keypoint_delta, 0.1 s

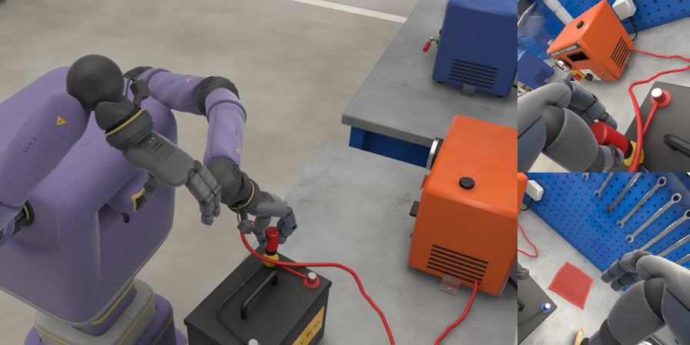R -110 575 630, 0 100 0, 90 0 -44, 83, tips 17 -11 104, 26 92 107, 7 92 107. L 31 838 815, 0 100 1, -87 1 -49, 17, tips 17 -19 106, 26 -52 107, 7 -52 107. Camera 1090, 0 64 77, 100 0 0

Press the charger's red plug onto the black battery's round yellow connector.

R500500500500500500500500500 L496501492513500507486501494t506455477i500531480m500519491
